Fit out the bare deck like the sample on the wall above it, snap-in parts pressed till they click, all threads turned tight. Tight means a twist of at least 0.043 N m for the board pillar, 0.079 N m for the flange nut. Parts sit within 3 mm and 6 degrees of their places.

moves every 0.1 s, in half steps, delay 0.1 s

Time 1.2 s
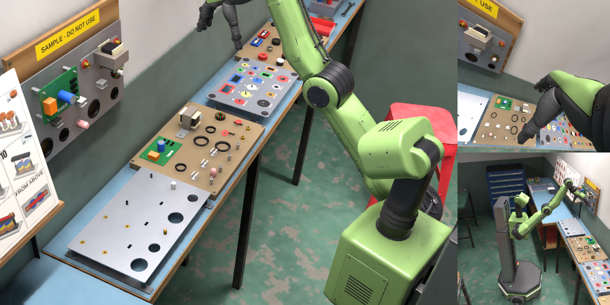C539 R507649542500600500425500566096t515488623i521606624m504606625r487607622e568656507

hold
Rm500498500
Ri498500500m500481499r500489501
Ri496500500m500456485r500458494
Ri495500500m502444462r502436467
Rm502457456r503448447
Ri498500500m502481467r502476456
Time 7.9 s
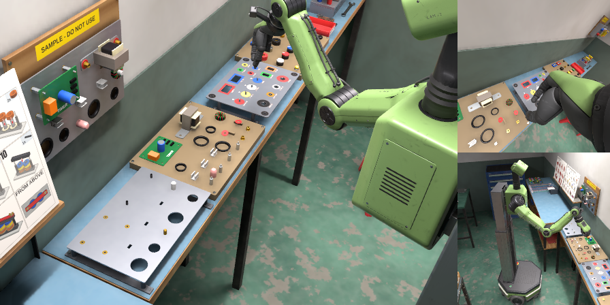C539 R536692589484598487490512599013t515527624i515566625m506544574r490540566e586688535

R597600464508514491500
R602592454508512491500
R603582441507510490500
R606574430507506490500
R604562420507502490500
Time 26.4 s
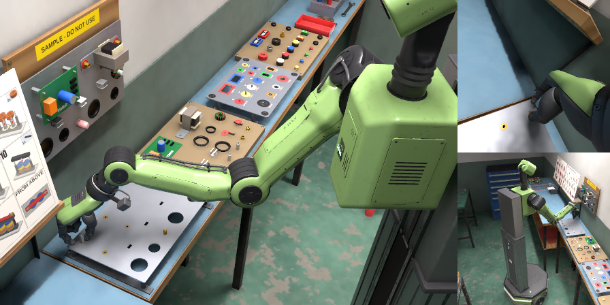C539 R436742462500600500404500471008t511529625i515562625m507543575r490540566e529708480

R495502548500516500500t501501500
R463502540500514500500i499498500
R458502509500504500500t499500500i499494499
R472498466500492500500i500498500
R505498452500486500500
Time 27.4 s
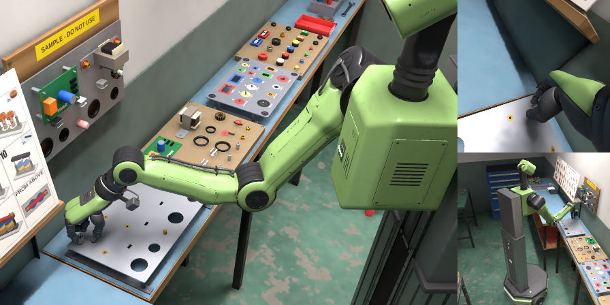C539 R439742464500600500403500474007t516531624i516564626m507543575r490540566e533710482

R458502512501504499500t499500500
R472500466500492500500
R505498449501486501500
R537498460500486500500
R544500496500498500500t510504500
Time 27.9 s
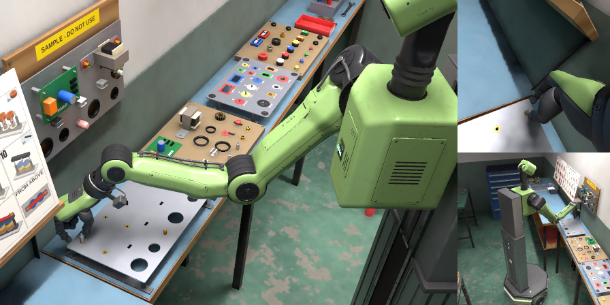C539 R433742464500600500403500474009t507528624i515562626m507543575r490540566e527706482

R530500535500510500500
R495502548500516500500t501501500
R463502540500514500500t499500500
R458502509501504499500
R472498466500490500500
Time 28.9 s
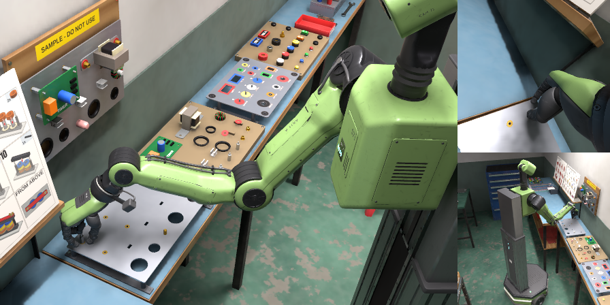C539 R438742462500600500404500472007t514531624i515562626m507543575r490540566e531709481

R465502541500514500500
R458502509501504499500t499500500
R470498465500490500500
R507498450501486501500
R538498462500488500500
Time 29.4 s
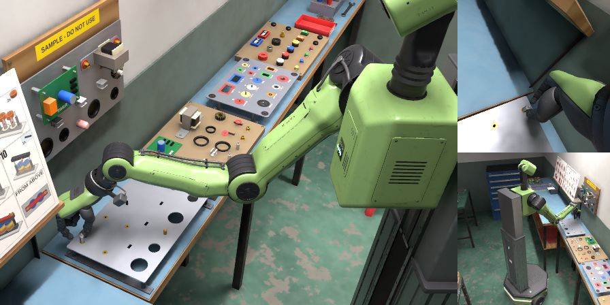C539 R432742466500600500403500476008t512530624i515562626m507543575r490540566e526706483

R544500496499498499500t511503501
R528500534500508500500t505503500
R495502548500514500500t501501500
R465502541500514500500t499500500
R459502510500504500500
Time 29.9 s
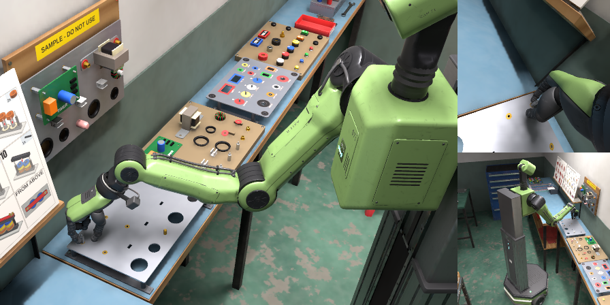C539 R438742466500600500403500477008t516532625i516566627m507543575r490540566e532710483

R472498466500492500500
R504498450500486500500
R537498460500486500500
R545500497500498500500t510504500
R530500535500510500500
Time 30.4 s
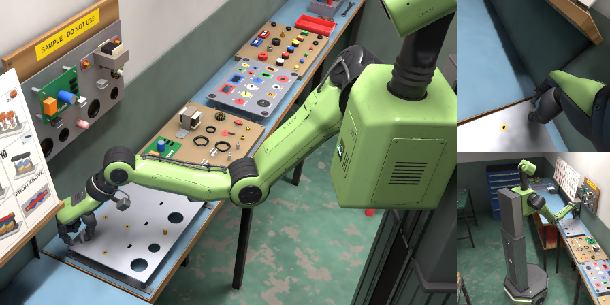C539 R436742461500600500404500472009t512529625i515562626m507543575r490540566e529708480

R495500548500514500500t501501500
R463502545500514500500
R469502537501510499500
R489500514500504500500
hold
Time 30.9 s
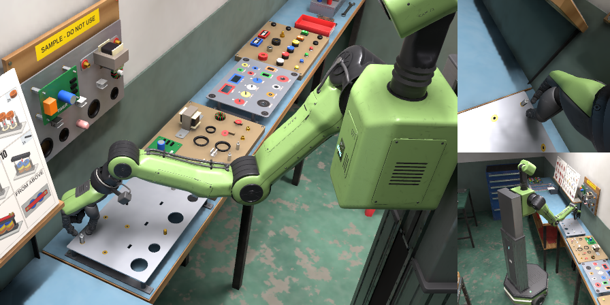C539 R434742470500600500402500481006t516532625i515562626m507543575r490540566e529708485

hold
hold
R487500476500494500500
R483498449500486500500
R507498445500484500500
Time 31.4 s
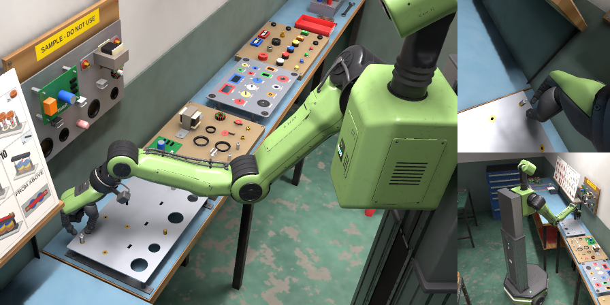C539 R434743469500600500402500480006t515532625i515562626m507543575r490540566e528708484

R537500460500486500500
R544500496500498500500t510504500
R530498535500510500500t504503499
R495500548500516500500t501501500
R463502543500514500500t499500499
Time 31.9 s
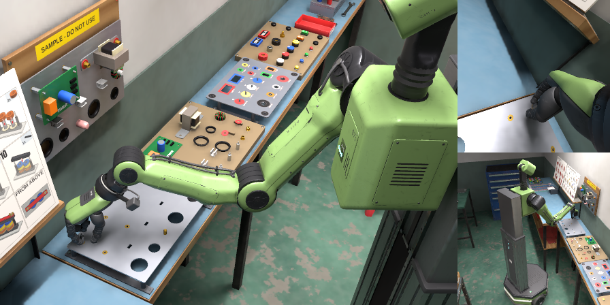C539 R440742464500600500403500474007t516532625i516563626m507543575r490540566e533711482

R453502519503504500500t499499500
R469502472500492500500
R504498450500486500500
R539498457500486500500
R547498493500498500500t510502501
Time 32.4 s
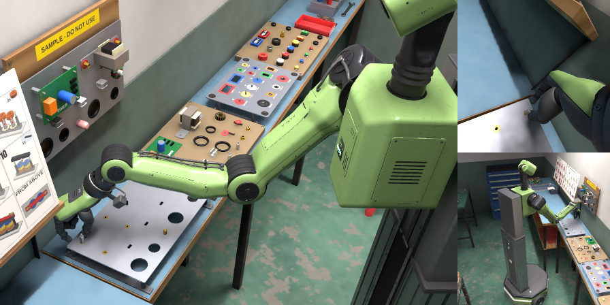C539 R433742464500600500403500474008t506530624i515562626m507543575r490540566e527706482

R534496531500508500500t508503500
R503500534500510500500t502501500
R477504514t499500500
R473504504
R479502496500498500500
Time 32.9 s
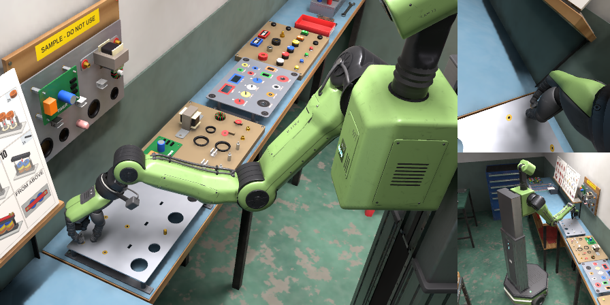C539 R438742464500600500403500475004t516532625i517559625m507543575r490540566e531710482

R484502496
R487500496
R486498497
R484500499
R483500500t501505499
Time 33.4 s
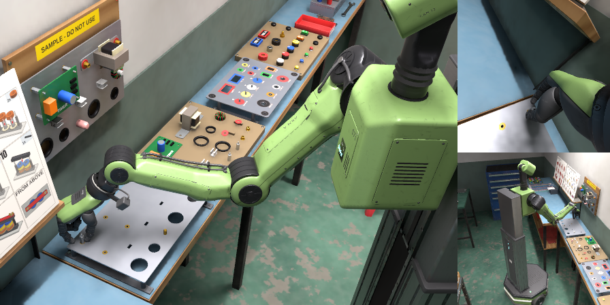C539 R434742464500600500403500475010t515527625i516561626m507543575r490540566e528707482

R484500499500500500500t500509498
R487502499t500512497
Rt499515497
Rt499518496
Rt499520496
R493500499t499522495
Rt499524495
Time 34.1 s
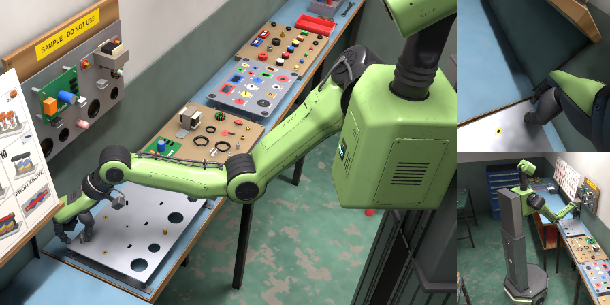C539 R432742464501600500403501475016t516522626i516561626m507543575r490540566e526705482

R490500496t499525494
R490500493t499526493
R489500492500498503500t499528493
R489500492t500529492
R489500492t500530491
Rt501531490
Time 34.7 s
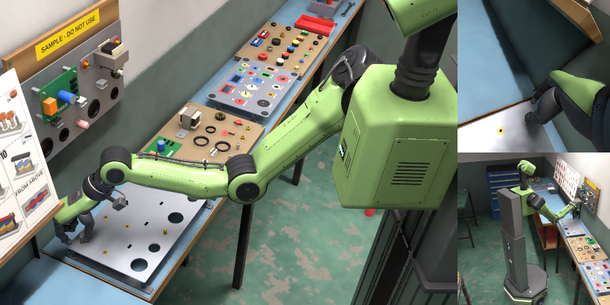C539 R433742463501600500403501474013t514524626i516561626m507543575r490540566e526705481

Rt501532490
Rt501532489
hold
R484498496500498503500t500532488
R483498492t500532488
R484496490
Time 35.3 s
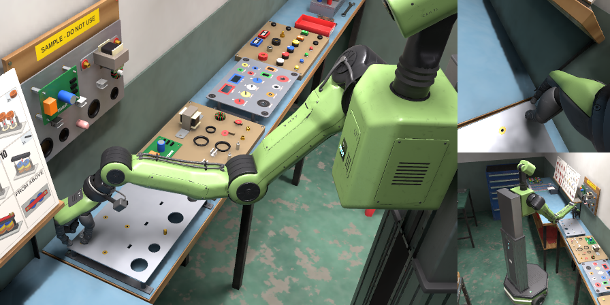C539 R433743462501600500404501474009t516529625i516561626m507543575r490540566e526705481

R494502492500498500500t499500500
R503500491t499482507
R506498491500498500500t500478508
R511500491500496500500
R517502491500496500500t500491503
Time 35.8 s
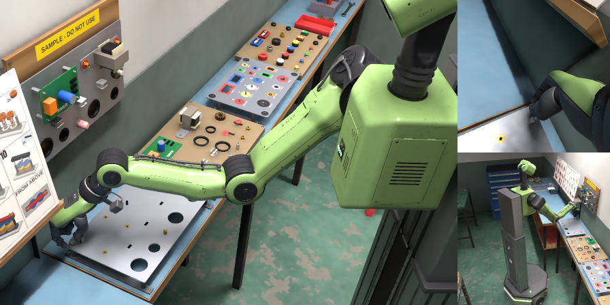C539 R431742460500600500404500472000t515540622i515562626m507543575r490540566e525704480

R524500501t500496501
R524498513500502500500
R513498527500506500500
R500498534500510500500
R497500523
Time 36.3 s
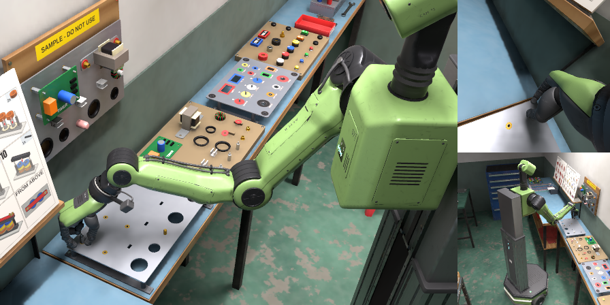C539 R436742462500600500404500473006t515531624i515562626m507543575r490540566e530708481

hold
hold
hold
R499478501t500497500i500503500
R503460508499504499500t500495500i499505500
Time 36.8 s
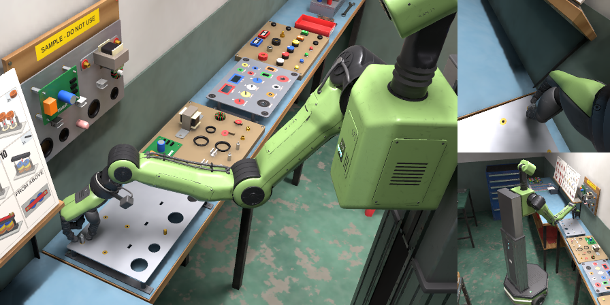C539 R436742465500600500403500476006t515531624i515562626m507543575r490540566e530708482

R530464535491520497500
R563480565487538496500
R581490580484546496500
R587492586484550496500i500501500
R588492587487550496500
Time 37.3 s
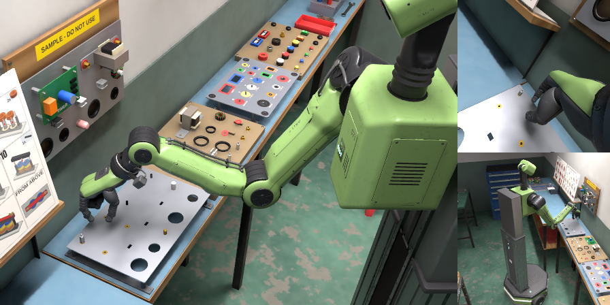C539 R447735477501600491400501499013t515527624i515567626m507543575r490540566e538715489

R588492587490550496500
R590492586494548494500
R591494587496548493500
R588496587497550494500
R590498586499550496500
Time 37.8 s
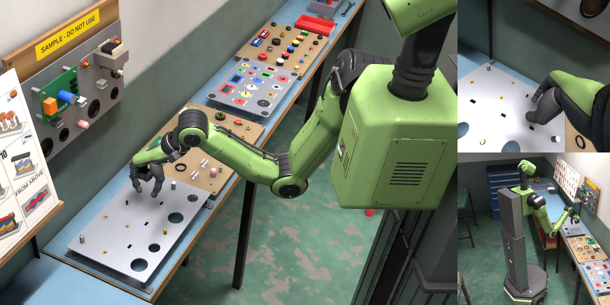C539 R472733499498598483410506544014t515526624i515567626m507543575r490540566e557722508

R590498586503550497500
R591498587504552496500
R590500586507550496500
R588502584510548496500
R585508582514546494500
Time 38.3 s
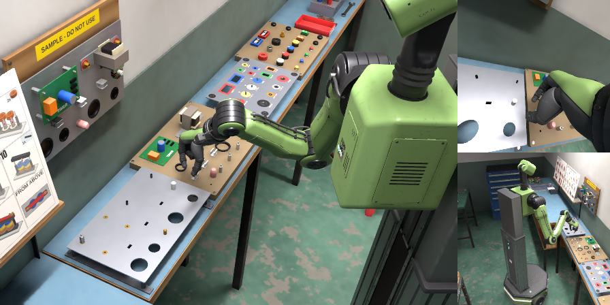C539 R496732522493599487440506580014t515526624i515567626m507543575r490540566e576717533

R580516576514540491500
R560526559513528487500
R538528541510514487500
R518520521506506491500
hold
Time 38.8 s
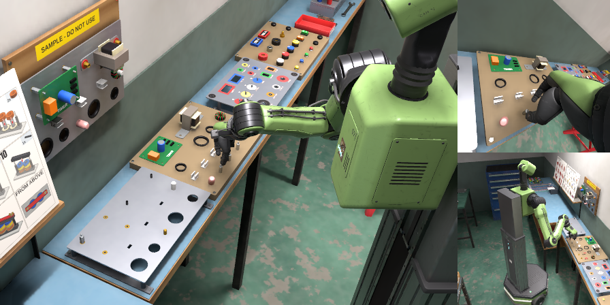C539 R515737540498600499468500595014t515526624i515567626m507543575r490540566e588707549

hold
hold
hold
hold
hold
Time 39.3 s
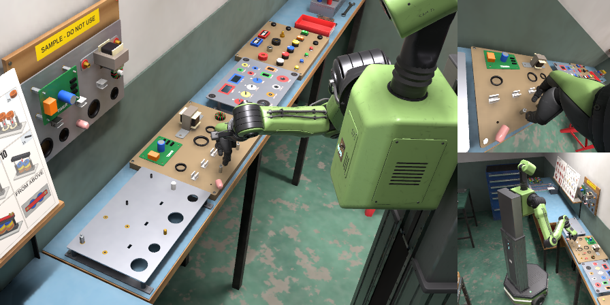C539 R516738541500600500468500595014t515526624i515567626m507543575r490540566e589707549

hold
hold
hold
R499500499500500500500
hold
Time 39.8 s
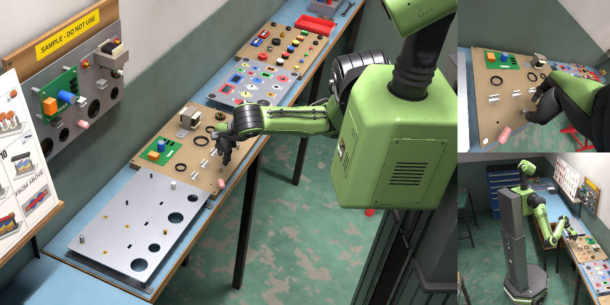C539 R516738541500600500468500595014t515526624i515567626m507543575r490540566e589707549

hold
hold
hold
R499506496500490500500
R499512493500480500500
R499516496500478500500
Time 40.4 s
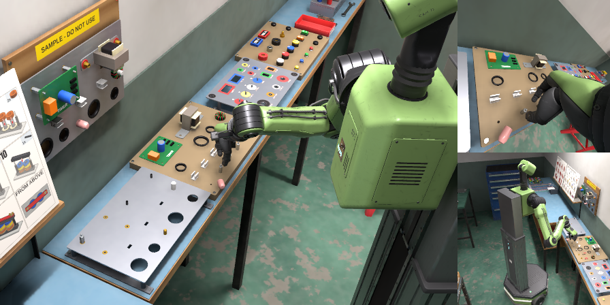C539 R515739540500600500465500594014t515526624i515567626m507543575r490540566e589707549

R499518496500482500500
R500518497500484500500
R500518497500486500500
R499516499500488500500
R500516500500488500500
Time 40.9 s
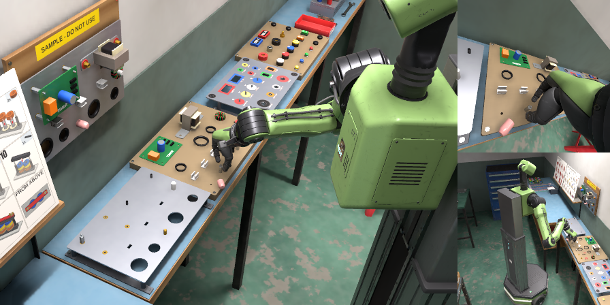C539 R515744539500600500450500587014t515526624i515567626m507543575r490540566e594705550

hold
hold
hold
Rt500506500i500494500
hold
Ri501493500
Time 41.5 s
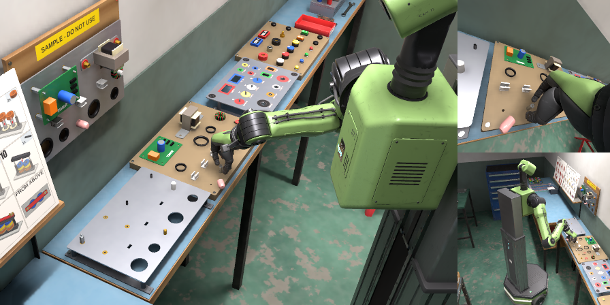C539 R515746539500600500445500584013t515527624i515566626m507543575r490540566e596704551

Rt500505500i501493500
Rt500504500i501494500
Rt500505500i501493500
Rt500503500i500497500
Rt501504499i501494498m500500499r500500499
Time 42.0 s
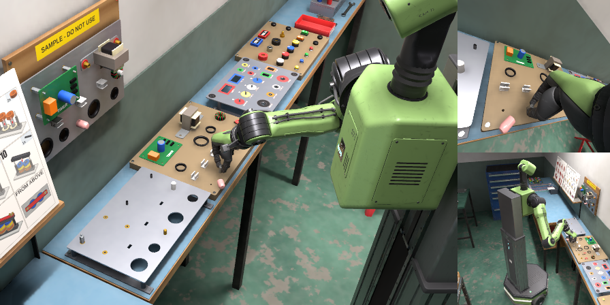C539 R515746539500600500445500584001t515534625i516557626m507543575r490540566e596704551

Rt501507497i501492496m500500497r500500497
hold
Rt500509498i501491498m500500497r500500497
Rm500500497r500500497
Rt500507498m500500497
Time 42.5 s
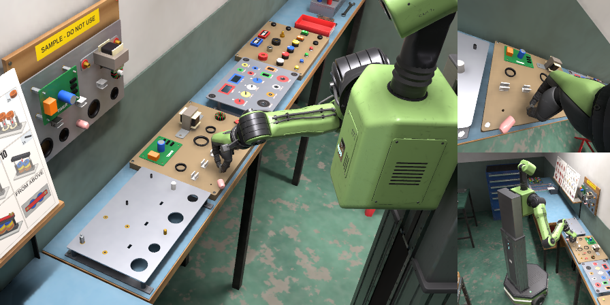C539 R515746539500600500445500584000t515535624i516556626m507543572r490540563e596704551

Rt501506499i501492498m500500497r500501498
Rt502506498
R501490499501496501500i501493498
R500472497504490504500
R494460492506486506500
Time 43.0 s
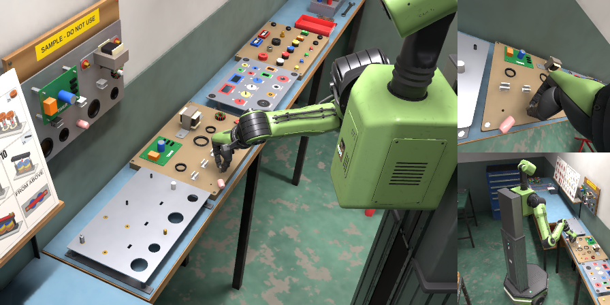C539 R515745539500600501445499583000t514535625i516556627m507543568r490541560e596703552

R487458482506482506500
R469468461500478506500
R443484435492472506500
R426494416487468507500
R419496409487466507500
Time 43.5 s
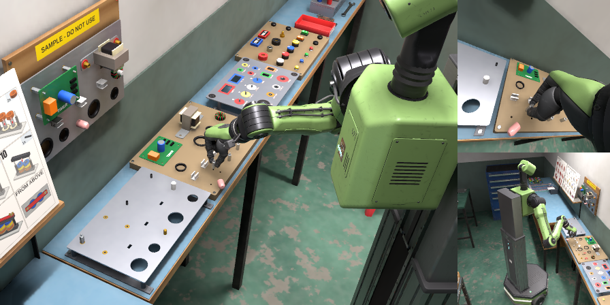C539 R508736531494600500430496571000t515535625i516555627m507543568r490541560e592707548

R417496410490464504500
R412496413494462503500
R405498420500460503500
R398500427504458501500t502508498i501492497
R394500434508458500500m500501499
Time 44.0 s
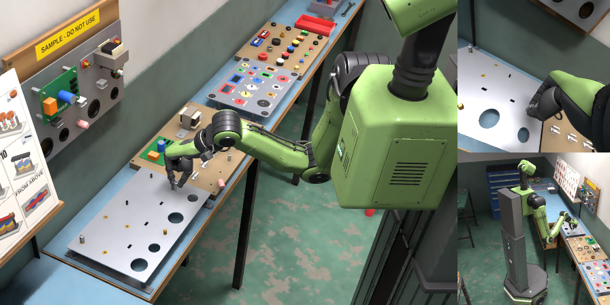C539 R483735507493599491410497543000t515535625i516555627m507543568r490541560e572723518

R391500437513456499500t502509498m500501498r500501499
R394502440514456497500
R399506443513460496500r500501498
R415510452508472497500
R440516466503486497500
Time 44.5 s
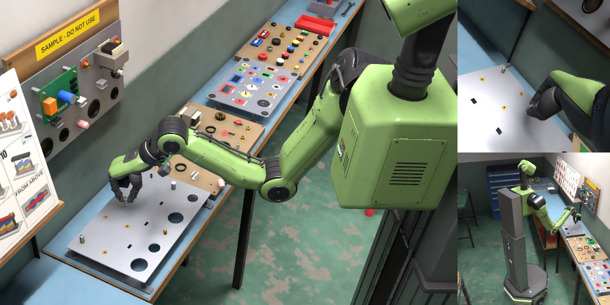C539 R454736491498600500400498504000t515535625i516555626m507544566r490542559e545719498

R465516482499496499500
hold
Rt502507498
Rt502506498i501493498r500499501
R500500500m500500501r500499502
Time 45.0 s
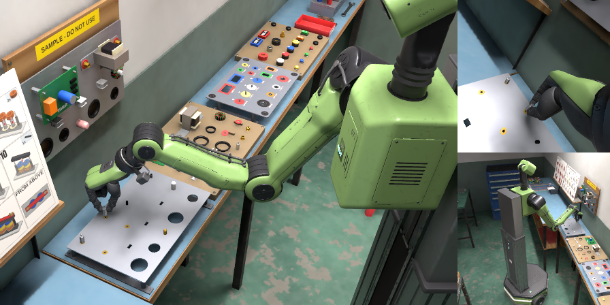C539 R445738486499600500400499497000t515535625i516555626m507544566r490542558e538715494

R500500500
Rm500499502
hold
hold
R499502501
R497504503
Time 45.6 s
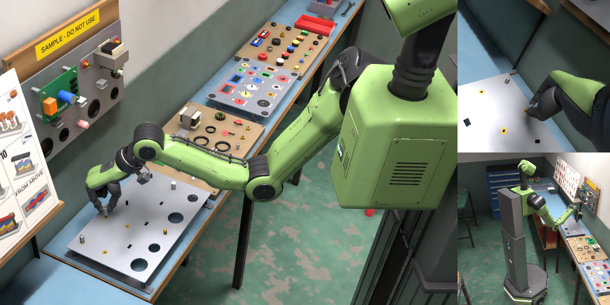C539 R445738486499600500400499497000t515535625i516555626m507543568r490541560e538715494

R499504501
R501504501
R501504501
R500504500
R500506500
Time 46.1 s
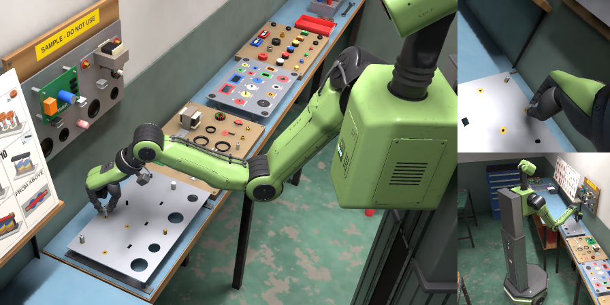C539 R445739486499600500400499498000t515535625i516555626m507543568r490541560e538715495

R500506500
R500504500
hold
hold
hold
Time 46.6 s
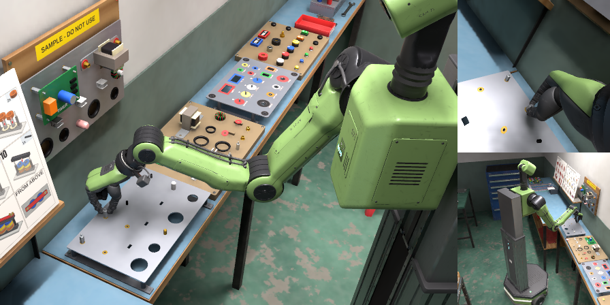C539 R445741486499600500400499498000t515534625i516555626m507543568r490541560e539716495

R499500499t501503499i501497499
R499502499t500501500i500501500
Rt500499500i500502500
Rt500498500i499503500
Rt500496500i499504500
R501502501t500495500i499507500m500500502r500500502
R506506508499504499500t500497500i499505500r500499504
R504510513499506499500t500501499i500503499m500500502r500499504
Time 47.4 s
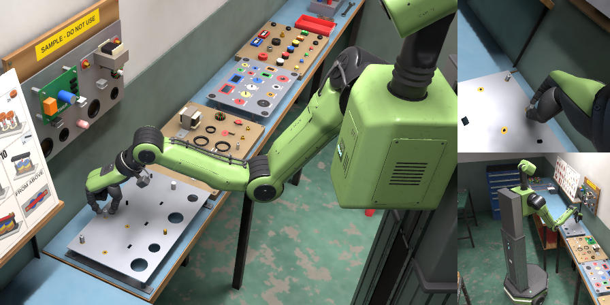C539 R445741486499600500400499498008t515529625i515561626m507543569r490541561e539716495

R484508501499502499500m500500502r500499504
R469504486500496500500m500500502
R490500468500488500500t500501500m500500502
R522500460500486500500t503506500m500500502
R540500491500498500500t505508499m499500502
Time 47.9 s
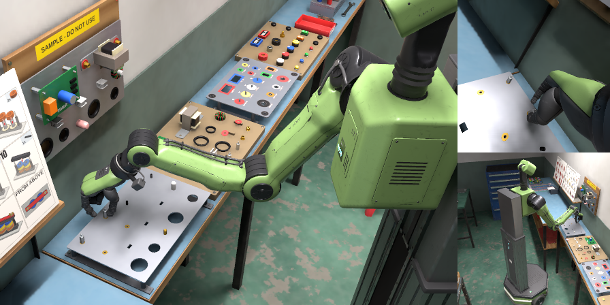C539 R443742483500600500400500495011t513527625i516562625m507544572r490540566e537714493

R538500529500510500500t502503500
R507500549500516500500
R473502547500516500500t499499501i499497500m500500501
R460502512500504500500t499499500i499494499
R462498471500490500500i500498500
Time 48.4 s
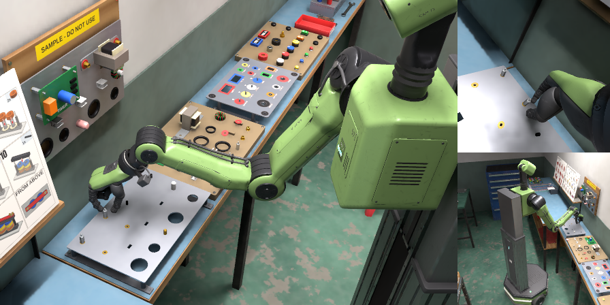C539 R445743490500600500400500503007t515532625i515563626m506543574r490540566e540716497

R494498449500484500500
R528498455500484500500t503502500
R541498487500496500500t511505500
R537500528500510500500t505503500
R506502548500516500500t501501500
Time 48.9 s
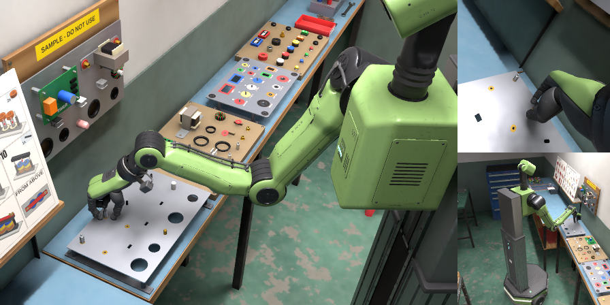C539 R448742483500600500400500495007t515531625i516562626m506543574r490540566e540716492

R475502548500516500500t499500500
R462502516500504500500
R463498472500490500500
R494498449500484500500
R525498455500486500500
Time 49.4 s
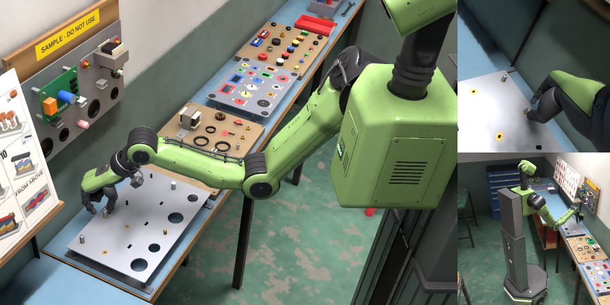C539 R442742486500600500400500497010t509528625i516562626m506544575r490540566e536714495

R541498487499498501500t510505500
R538500529500510500500
R506502548500516500500t501501500
R473502547501516499500t499500500
R460502517501504499500
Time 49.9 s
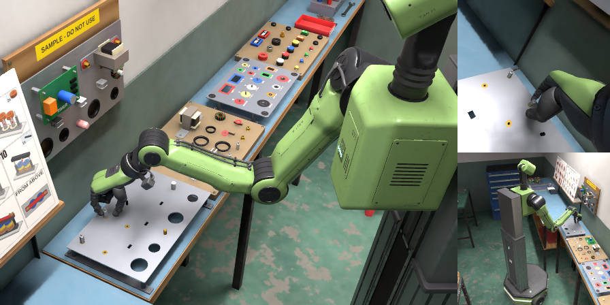C539 R447742488500600500400500501007t516532625i516564626m506544575r490540566e541717495

R463498475500490500500
R495500451500484500500
R527498453500486500500
R542498486499498501500t510504500
R537500528500510500500
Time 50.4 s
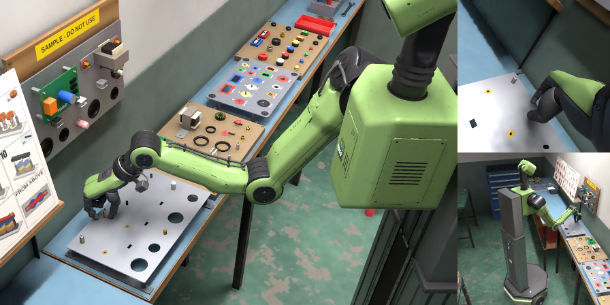C539 R446742482500600500400500493008t513530625i516562626m506544575r490540566e538715492

R506502548500516500500t501501500
R473502547500514500500
R460502517501504499500
R463498475500492500500
R495498451500484500500
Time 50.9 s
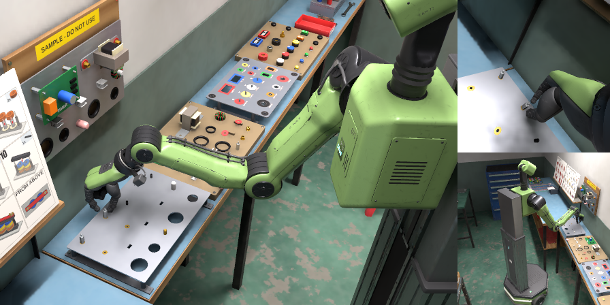C539 R443742489500600500400500501006t515532625i516562626m506544575r490540566e538715497

R527498453500484500500
R541500487499496501500t510504500
R537500528500510500500
R506500548500516500500t501501500
R473502547500516500500t499500500
